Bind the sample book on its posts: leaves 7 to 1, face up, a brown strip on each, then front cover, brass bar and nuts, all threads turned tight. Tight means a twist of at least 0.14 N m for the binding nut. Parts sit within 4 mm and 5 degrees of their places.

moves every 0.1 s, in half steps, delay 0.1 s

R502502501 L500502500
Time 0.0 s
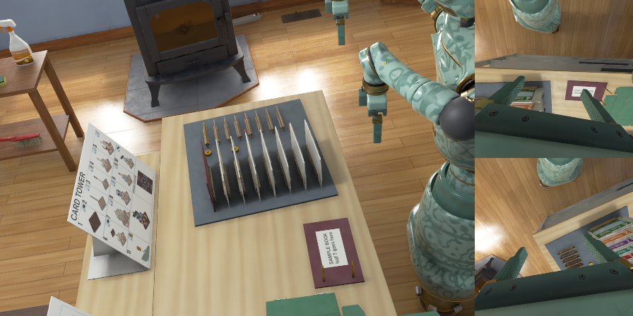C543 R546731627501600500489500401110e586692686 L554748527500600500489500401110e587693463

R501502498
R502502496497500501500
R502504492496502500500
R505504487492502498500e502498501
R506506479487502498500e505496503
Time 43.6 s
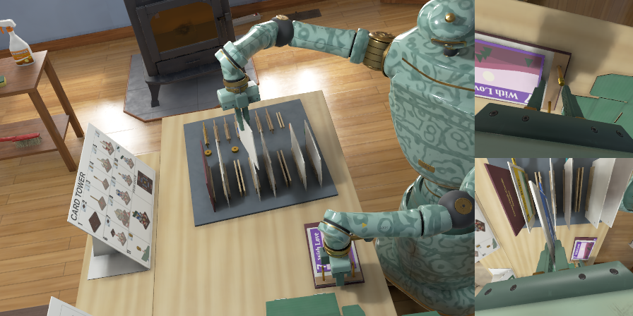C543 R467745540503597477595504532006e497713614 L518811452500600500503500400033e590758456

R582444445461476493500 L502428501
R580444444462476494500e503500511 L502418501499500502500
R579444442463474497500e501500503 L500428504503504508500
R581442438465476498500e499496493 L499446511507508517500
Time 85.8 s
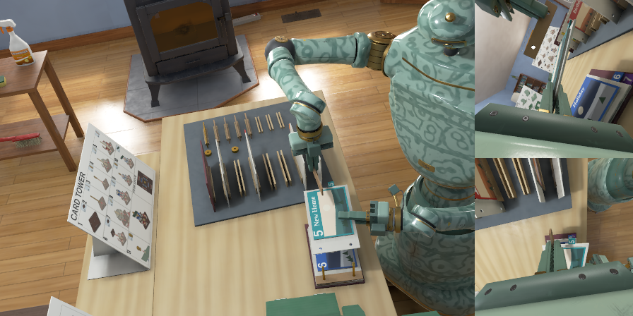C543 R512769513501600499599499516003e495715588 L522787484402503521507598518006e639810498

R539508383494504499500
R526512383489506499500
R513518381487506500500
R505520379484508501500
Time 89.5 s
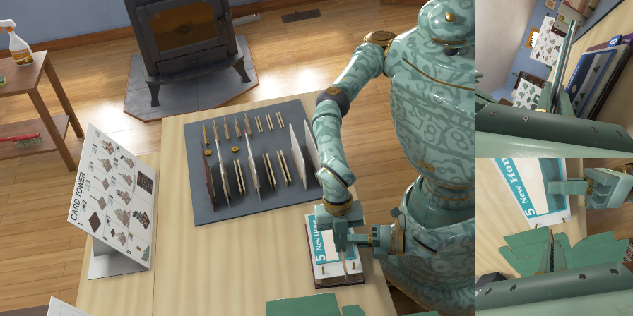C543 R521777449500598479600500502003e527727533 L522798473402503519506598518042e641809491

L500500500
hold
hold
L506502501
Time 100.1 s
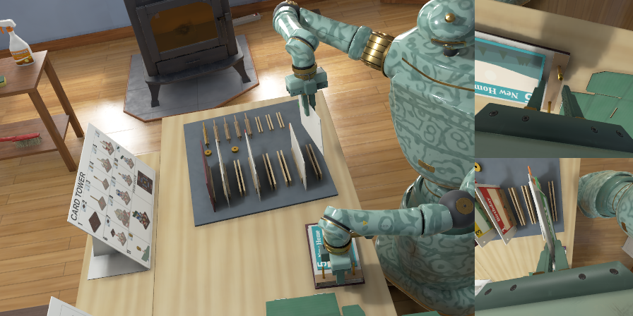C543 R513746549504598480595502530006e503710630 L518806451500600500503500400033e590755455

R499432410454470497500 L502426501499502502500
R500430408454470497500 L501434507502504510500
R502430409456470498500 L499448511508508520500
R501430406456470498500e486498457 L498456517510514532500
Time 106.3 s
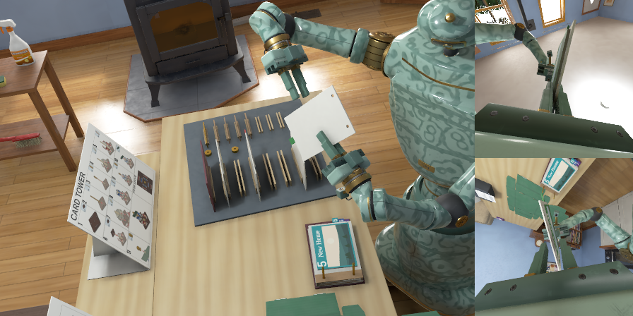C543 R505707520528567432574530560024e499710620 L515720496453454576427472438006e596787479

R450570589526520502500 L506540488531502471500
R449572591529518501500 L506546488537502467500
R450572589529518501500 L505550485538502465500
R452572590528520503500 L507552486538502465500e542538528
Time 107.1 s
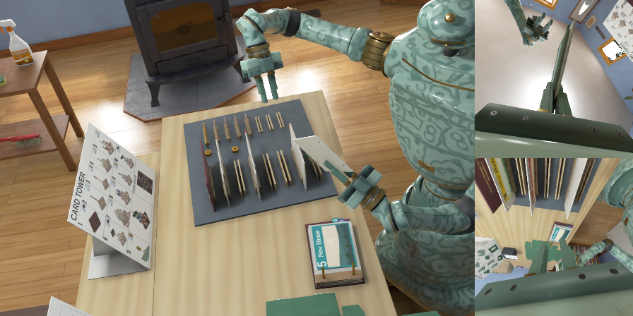C543 R484735557511589456588511545024e506720639 L517739491431451552429539442006e613802488

R451570592529520504500 L506556488536502465500
R450570594528520503500 L508556488536500465500
R451568592529520501500 L507556490537500463500e545514500
R451568592529518501500 L507556490537500463500e541510499
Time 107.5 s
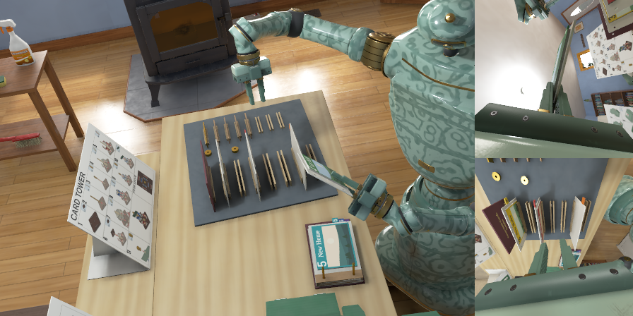C543 R471752579504597476595504531024e510727647 L519753487416461538447575461006e627807488

R453570593528518503497 L507556490535498462500e538508497
R456572594525518504500 L507556490535498462500e534506499
R464572592519512503500 L507556490537498463500e527506509
R472572587514508503500 L509560491537498463500e520506517
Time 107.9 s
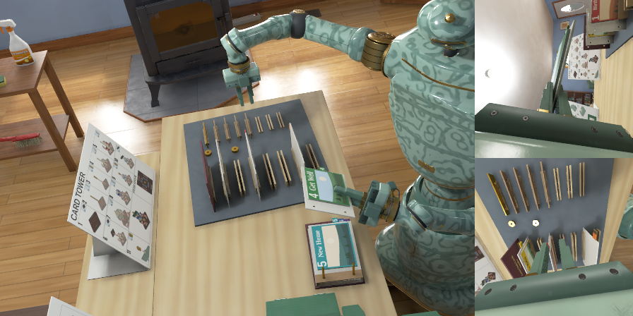C543 R462765597501600493598500520021e513729650 L520764485407476529470593481006e633808488

R481570578508506502500 L508562493536498465500e514506521
R489566571504502502500 L508564493532498467500e512506520
R493562566 L507560495527500473500e511504514
R494560564 L505554496521500481500
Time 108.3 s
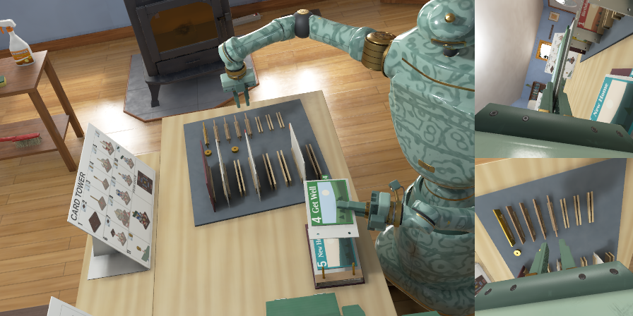C543 R457781615500600499599500516021e518733655 L522777484403495523497600507006e638810492

R493552557 L504544497513500488500
R495540545 L503530499
R499528529 L500516500
R498514513
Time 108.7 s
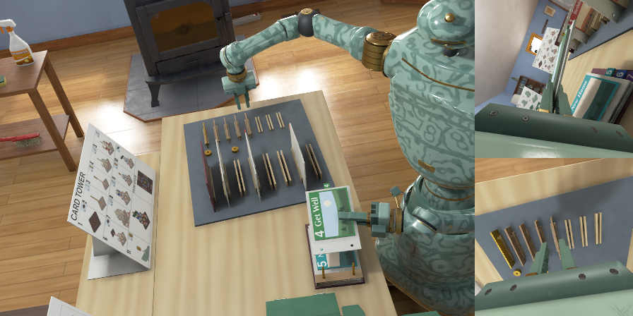C543 R456792627500600499599500516021e522734659 L523787483403502523506598517006e640810493

hold
hold
L502502501
hold
hold
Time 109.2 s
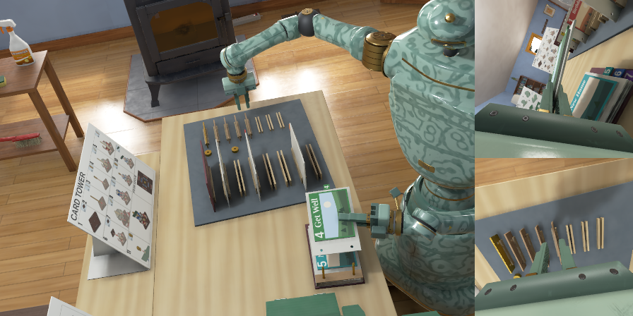C543 R456794629500600499599500516021e522735659 L523787483403502523506598517006e640810493

R502514501501500498500
R504528502
R504544502
R504556502502500501500
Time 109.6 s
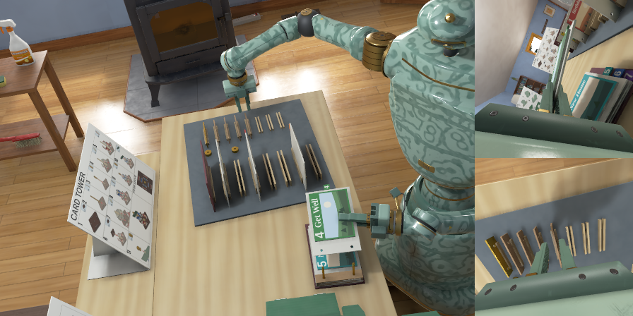C543 R456798629501600500599499516021e522735659 L523787483403502523506598517006e640810493

R502552501
R500540500
R502524501
R503512499
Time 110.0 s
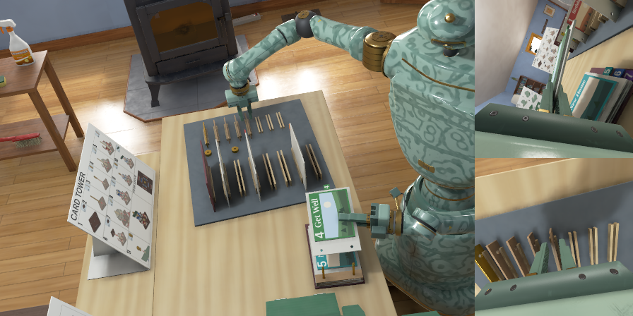C543 R456808629500600501599499515021e520735658 L523787483403502523506598517006e640810493

hold
hold
R500500500500500500479
hold
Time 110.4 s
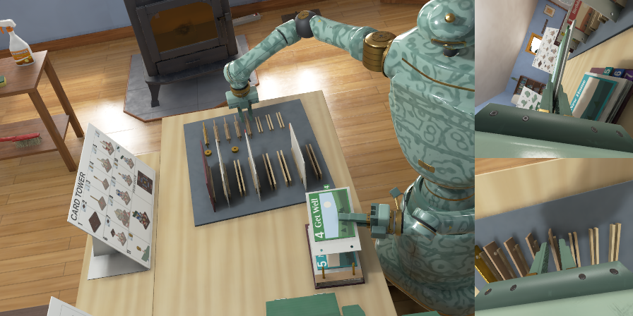C543 R456809629500600501599500515021e520735658 L523787483403502523506598517006e640810493

hold
R502502501
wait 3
R502488501
R500472500
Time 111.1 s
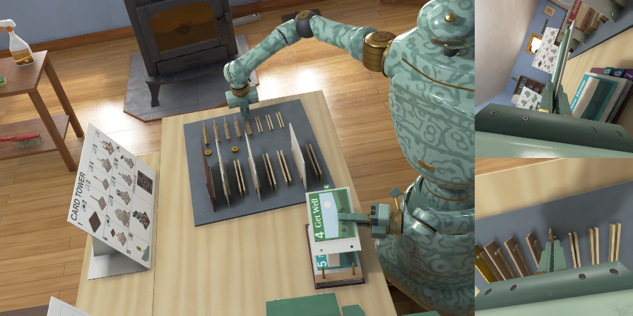C543 R456808629500600500599500515003e520735658 L523787483403502523506598517006e640810493

R501444498
R502420496
R501404480
R504400462
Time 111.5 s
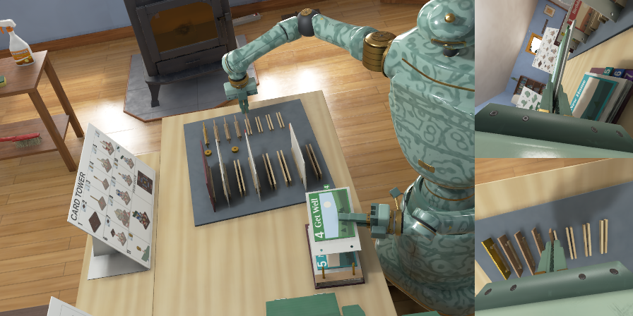C543 R456796628500600500599500515003e522734659 L523787483403502523506598517006e640810493

R507400434
R512410410499500497500
R521434394497500496500
R531458386496498498500
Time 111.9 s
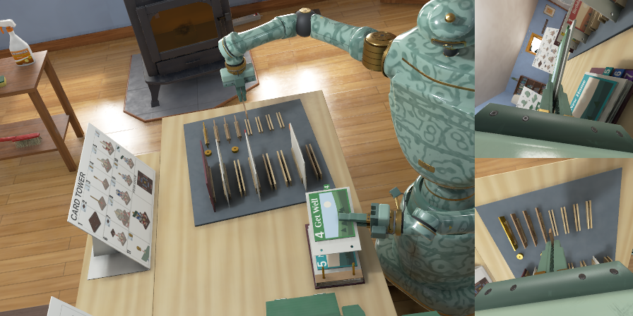C543 R458775615500600500599500516003e518732655 L523787483403502523506598517006e640810494

R547482382495498497500
R556498381495498497500
R560504382494498495500e468486461
R562506383494498495500e465482453
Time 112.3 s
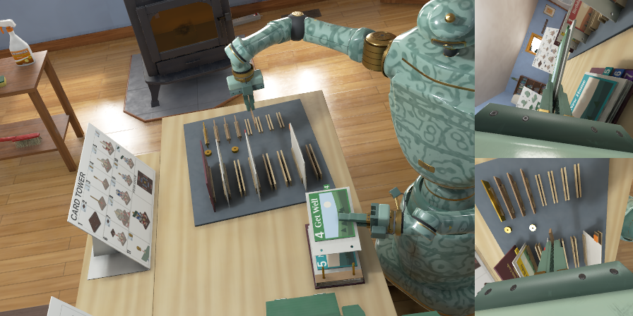C543 R467769590502600498599499517003e510730647 L523787483403502523506598517006e640810494

R562506383493498496500e465484446
R562506383493498496500
R561504385495498497500
R563504386495498497500
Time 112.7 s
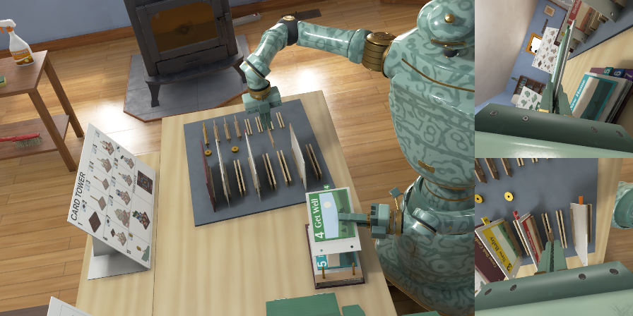C543 R481770565505600495598496518003e503727636 L523788483403502523506598517006e640810494

R563504386
R563504386496498498500
R564502387
R565502390
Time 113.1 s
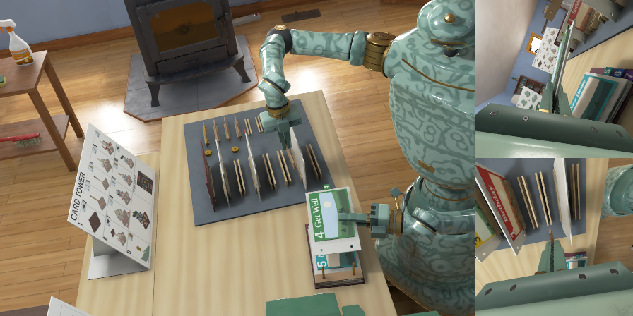C543 R494770540506600493598495520003e495724616 L523787483403502523506598517006e640810494

R565502390500502500500
R565502390501502503500
R564500387501502503500
R559502389501504503500
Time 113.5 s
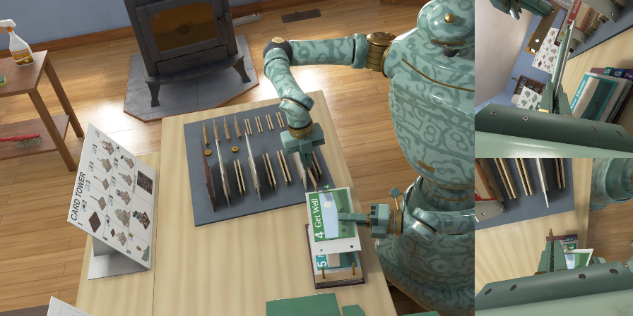C543 R508770516505600494598496519003e494720591 L523787483403502523506598517006e640810494

R548506388498506504500
R536510386494506504500
R522514386490508502500
R512518385488512501500
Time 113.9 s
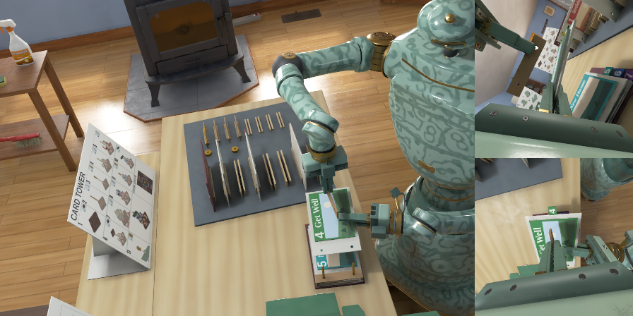C543 R519771492503600494599498516003e501718566 L523787483403502523506598517006e640810494

R505520384487512503500
R504522383487510503500
R504520392487510503500
R503518407487508503500
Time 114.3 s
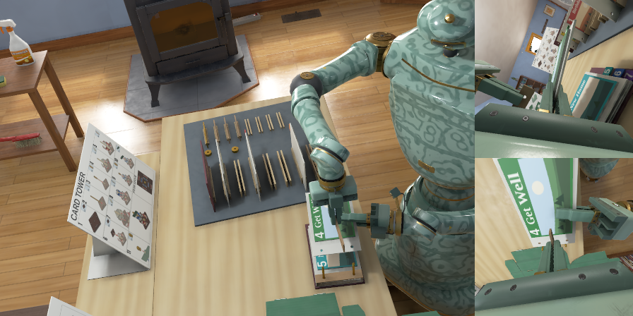C543 R521775466503599487600498508003e513724546 L523787483403502523506598517006e640810494

R501512433487506503500
R500508455
R500506478495502502500
hold
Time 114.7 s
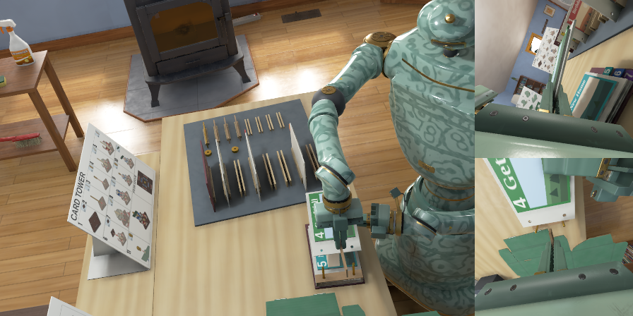C543 R521777451501598480600499503003e525728534 L523787483403502523506598517006e640810493

hold
hold
R500502500 L500502491500498500500
L498506481
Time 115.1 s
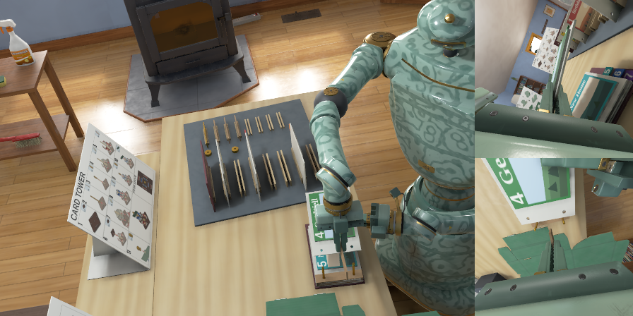C543 R521777450501598479600500503003e526728534 L523787483403502523506598517006e640810493

L496508469500496500500
L495510461
L497510467500496500500
L498506477
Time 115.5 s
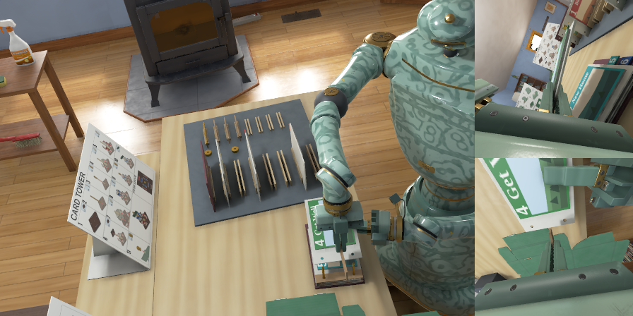C543 R521777450501598479600500503003e526728534 L522789477402502521506598517006e639810490

L500508487
L502510496
L502516501
L500522500
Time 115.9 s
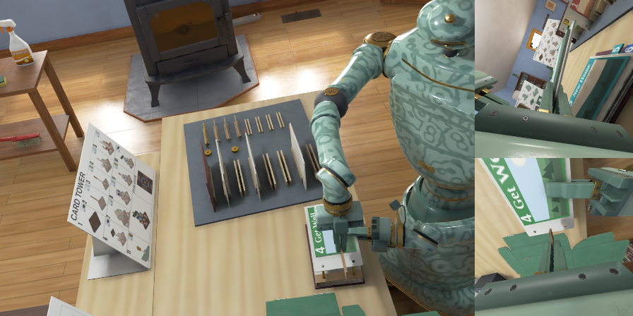C543 R521777450501598479600500503003e526728534 L522791473402502520506598517006e640810488

L500526500
L500526500500498500500
L500524500
L501520498
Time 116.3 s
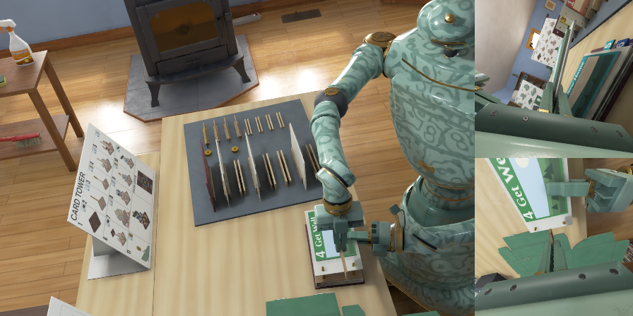C543 R521777450500598479600500503003e526728534 L521796473402502520506598517006e641810489

L503514499
hold
hold
L500502500
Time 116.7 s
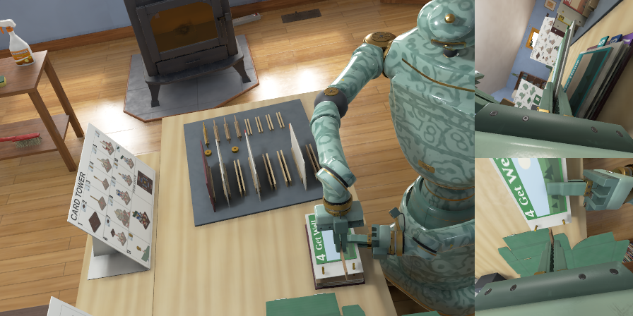C543 R521777450500598479600500503003e526728534 L521798473402502519506598517006e641810489

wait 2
L500502500500500500540
L500502500500500500540
L502500501500500500536
L502500501
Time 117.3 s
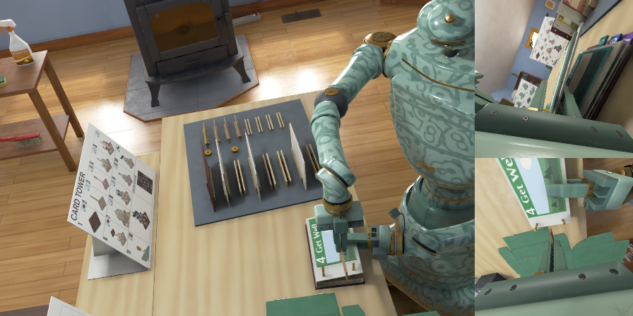C543 R521777450501598479600500503003e526728534 L521799473402502519506598517042e641810489

hold
L509502500
L520502497
L537504494
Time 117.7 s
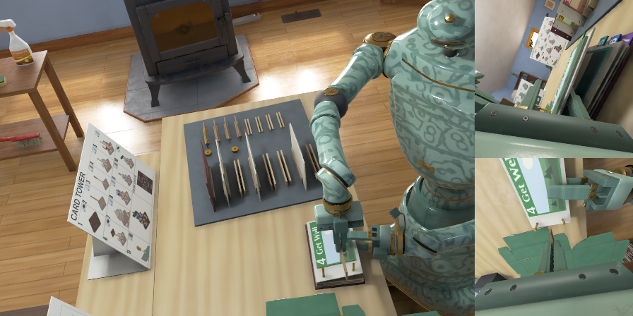C543 R521777450501598479600500503003e526728534 L522798473402503519506598517048e642810489

L552506491e545500505
L554504491
L547496492
R497502505496506500500 L528472494497502501500
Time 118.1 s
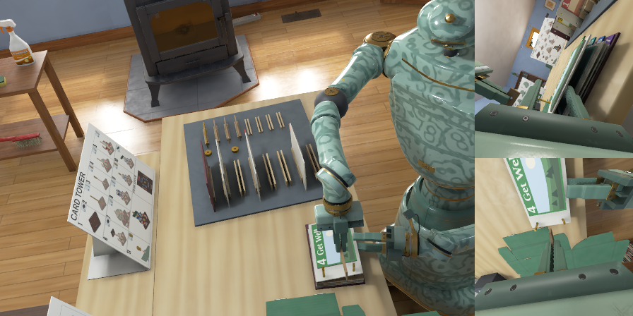C543 R521777450501598479600500503003e526728534 L532799471402503519506598517047e651810490

R494502512489514499500 L507446495492506503496
R490504524481524497500 L485444495479512505500
R487506534475534496500e426484575 L471454490470518507500
R484506539472538497500e432484580 L464466486462522508500
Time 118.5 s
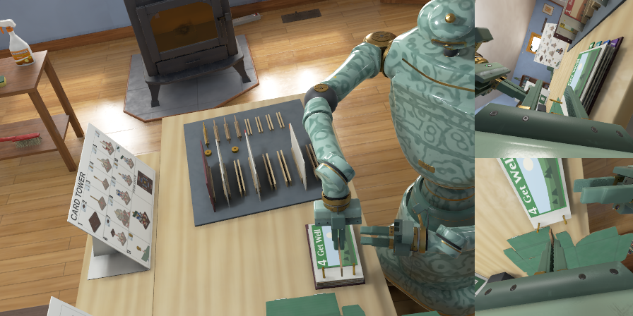C543 R519778453497595469599499488003e513726545 L533788469403502526504600506043e649807478

R485506542471540496500 L463472485457524509500
R485506542469540495500 L461474484456526511500
R485504542468540497500 L458474485456526511500
R486504540471538496500 L459472484456526511500
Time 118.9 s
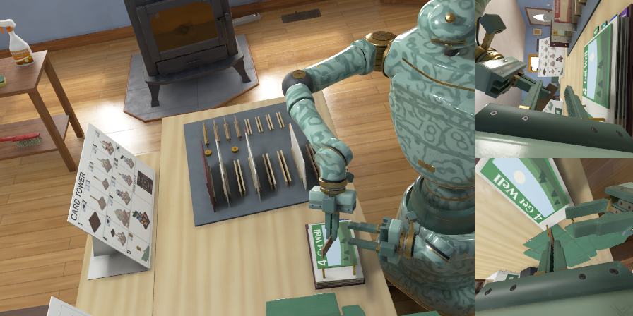C543 R516779461488587452592492463003e504725558 L526783466409505540496598478043e640802468

R488504537475534496500 L461474484455526509500
R492504525483524498500 L465478485458524508500
R495502515489516499500 L470480485464520509500
R498502508 L479486489475514505500
